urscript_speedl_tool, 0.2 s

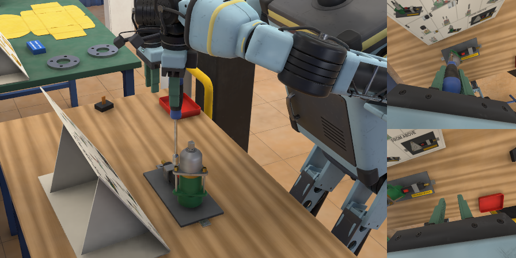R -102 637 1292, 0 100 0, -44 0 90, 30. L -30 532 1022, -1 100 -1, 10 1 100, 29. Base. Camera 849, 1 51 86, 100 -2 0

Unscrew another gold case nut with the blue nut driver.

speedl(in_tool([0.000, 0.000, 0.000, 0.00, 0.00, 0.00]), a=5) # right
rq_move(186) # right
speedl(in_tool([0.000, 0.006, -0.001, -0.03, 0.03, 2.21]), a=5) # left
rq_move(255) # left
set_base([0.000, 0.000, 0.00])
